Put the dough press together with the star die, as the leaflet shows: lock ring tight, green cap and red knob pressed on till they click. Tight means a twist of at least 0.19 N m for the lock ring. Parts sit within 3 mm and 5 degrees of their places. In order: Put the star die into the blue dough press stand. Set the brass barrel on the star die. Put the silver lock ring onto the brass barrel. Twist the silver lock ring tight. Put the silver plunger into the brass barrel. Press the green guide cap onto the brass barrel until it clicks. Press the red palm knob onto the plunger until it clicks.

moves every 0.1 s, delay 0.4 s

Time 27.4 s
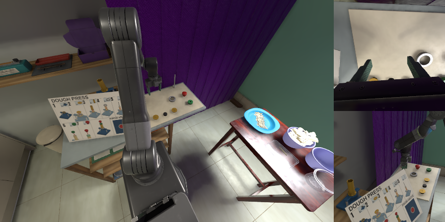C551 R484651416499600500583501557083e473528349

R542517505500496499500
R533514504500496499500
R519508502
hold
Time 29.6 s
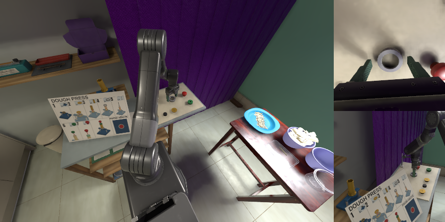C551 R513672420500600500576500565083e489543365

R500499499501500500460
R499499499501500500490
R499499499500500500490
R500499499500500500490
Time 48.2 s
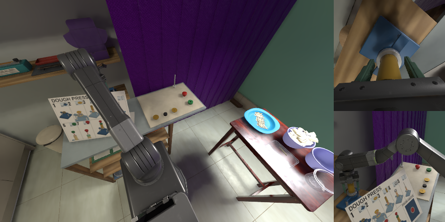C551 R374649427500600500597500477069e418557352

R501499499500444500500
R501499499500444500500
R501499499500444500500
R501499500500444500500
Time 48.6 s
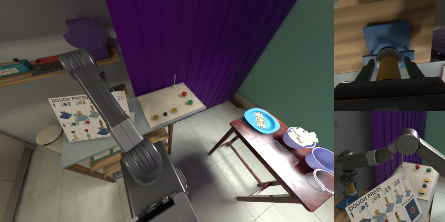C551 R374650427500600500588500548069e418557352

R501499500500444500500
R501499499500444500500
R500499499500444500500
R500499499501444500500
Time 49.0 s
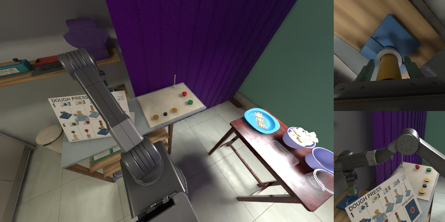C551 R374649427500600500512500599069e418557352

R501499499501444500500
R501499499500448500500
R501499500500468500500
R501499500500488500500
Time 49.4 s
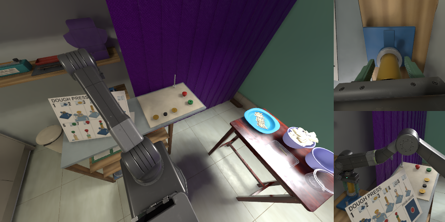C551 R374649427500600500443500582069e418557353

hold
R501499499500500500460
R501499499500501500460
R501499499500501500460
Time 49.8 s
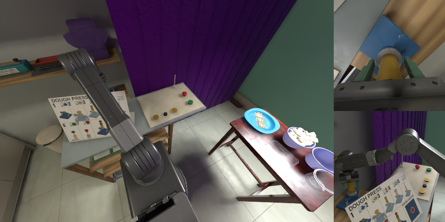C551 R374649427500600500406500535069e418557352

hold
R502499499500500500460
R502499499500500500490
R502499499500504501490
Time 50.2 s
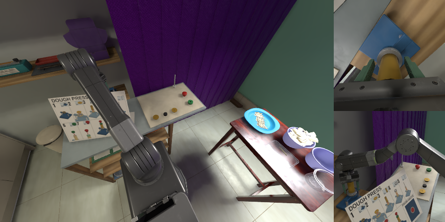C551 R374649427500600500406500535060e418557352

R502500499500523501490
R502501499500544500500
R502501499500554500500
R501501499500557501500
R501501500500557500500
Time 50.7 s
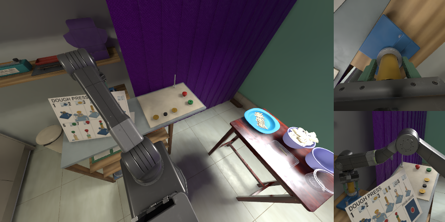C551 R374649427500600500409500541059e418557352

R501501500500557500500
R501501500500557500500
R501501500500557500500
R501501500501556500500
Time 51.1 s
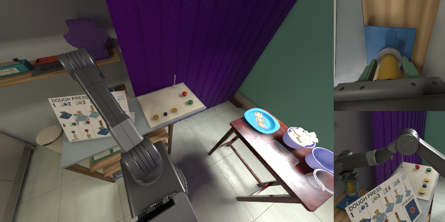C551 R374649427500600500465500594059e418557353

R502501500501556500500
R502501500500557500500
R502501500500557500500
R502501500500557500500
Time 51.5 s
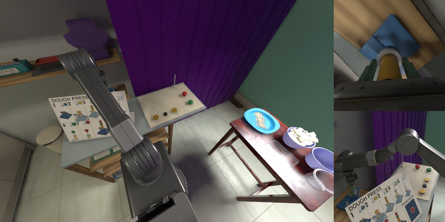C551 R374649427500600500546500589059e418557353

R502501500500557500500
R502501500500557500500
R502501500500557500500
R502501500500557500500
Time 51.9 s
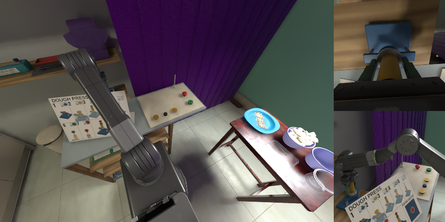C551 R374650427500600500597500526059e418557353

R502501500500556500500
R502501500500556500500
R502501500500557500500
R503501500500557500500
